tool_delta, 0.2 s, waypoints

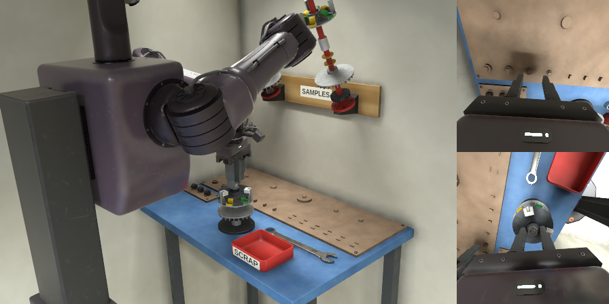R -9 479 1191, 0 100 0, -46 0 -89, 29. L -2 549 1427, 0 100 0, 61 0 -79, 40. Base. Camera 1472, -2 31 95, 100 5 0

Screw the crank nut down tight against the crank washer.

R500501500500499443500 L500500500 B500500500
